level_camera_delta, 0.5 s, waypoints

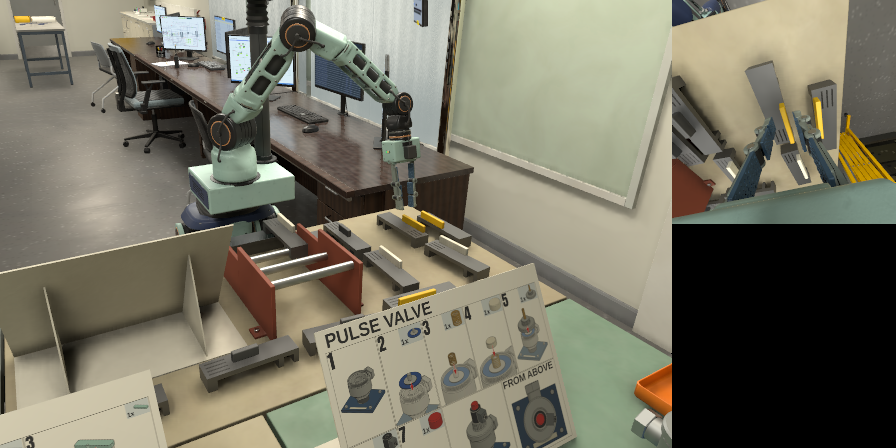R 215 607 1475, 13 97 -21, 85 0 53, 34. Base. Camera 1557, 1 42 91, 100 -2 0

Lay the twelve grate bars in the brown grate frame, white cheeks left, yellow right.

R507540490500501500500 B500500500
